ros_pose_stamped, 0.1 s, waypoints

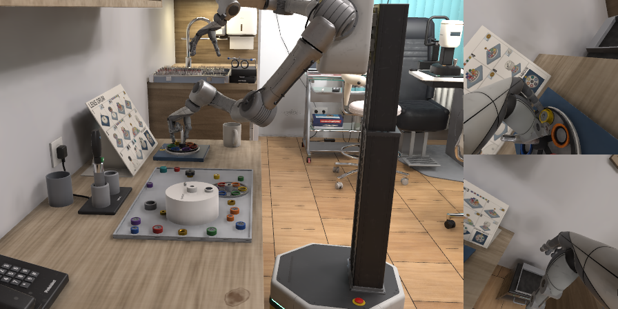R 634 -297 379, 0 0 -100, 100 -8 0, 104, tips 9 -10 133, 25 112 135, 7 113 135, -11 113 131. L 680 -3 53, 2 16 -99, -98 17 0, 16, tips 15 -28 133, 16 -72 136, 7 -48 67, -11 -47 60. Base. Camera 118 1794 574, 18 -94 -30, -98 -19 1
right_pose: {position: {x: 0.6338, y: -0.2968, z: 0.3793}, orientation: {x: 0.736, y: 0.677, z: 0.001, w: 0.000}}
right_gripper: {position: 0.1037}
right_thumb: {thumb_x: 0.0088, thumb_y: -0.0100, thumb_z: 0.1331}
right_index: {index_x: 0.0249, index_y: 0.1122, index_z: 0.1349}
right_middle: {middle_x: 0.0065, middle_y: 0.1127, middle_z: 0.1353}
right_ring: {ring_x: -0.0114, ring_y: 0.1131, ring_z: 0.1313}
left_pose: {position: {x: 0.6796, y: -0.0031, z: 0.0529}, orientation: {x: -0.641, y: 0.763, z: 0.054, w: 0.061}}
left_gripper: {position: 0.0157}
left_thumb: {thumb_x: 0.0150, thumb_y: -0.0283, thumb_z: 0.1335}
left_index: {index_x: 0.0162, index_y: -0.0720, index_z: 0.1355}
left_middle: {middle_x: 0.0070, middle_y: -0.0484, middle_z: 0.0672}
left_ring: {ring_x: -0.0108, ring_y: -0.0469, ring_z: 0.0602}
base: {forward: 0.0000, left: 0.0000, turn_left: 0.000}

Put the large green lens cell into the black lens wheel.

right_pose: {position: {x: 0.6339, y: -0.2967, z: 0.3792}, orientation: {x: 0.735, y: 0.679, z: 0.001, w: 0.001}}
left_pose: {position: {x: 0.6794, y: -0.0034, z: 0.0594}, orientation: {x: -0.641, y: 0.763, z: 0.054, w: 0.061}}
left_gripper: {position: 0.0186}
left_thumb: {thumb_x: 0.0141, thumb_y: -0.0264, thumb_z: 0.1335}
left_index: {index_x: 0.0162, index_y: -0.0750, index_z: 0.1356}
left_middle: {middle_x: 0.0070, middle_y: -0.0474, middle_z: 0.0732}
left_ring: {ring_x: -0.0108, ring_y: -0.0449, ring_z: 0.0652}
